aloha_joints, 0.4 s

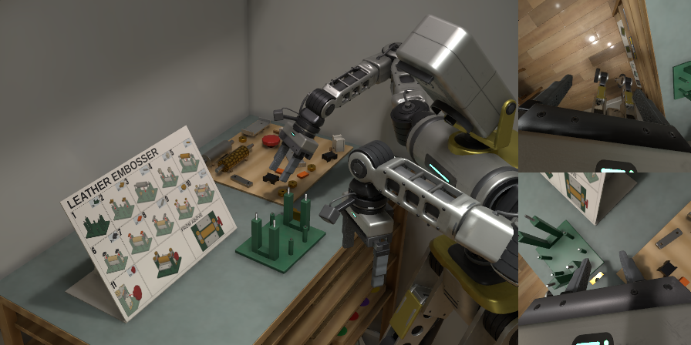R joints 70 116 -76 140 79 -51 26, 326 -390 133, 54 4 -84, 8 -100 0, 52. L joints 123 45 -97 111 -62 97 -113, 368 165 264, 0 0 -100, 0 -100 0, 110. Torso joints 414. Base. Camera 862 1045 1045, -27 -81 -51, -95 32 -1
[2.140, 0.788, -1.685, 1.944, -1.090, 1.696, -1.976, 1.00, 1.228, 2.024, -1.322, 2.436, 1.378, -0.884, 0.447, 0.47, 0.414, 0.000, 0.000, 0.000]

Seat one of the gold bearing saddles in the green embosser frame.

[2.141, 0.786, -1.684, 1.942, -1.090, 1.697, -1.976, 1.00, 1.350, 2.263, -1.636, 2.450, 1.820, -0.561, -0.470, 0.47, 0.413, 0.000, 0.000, 0.000]
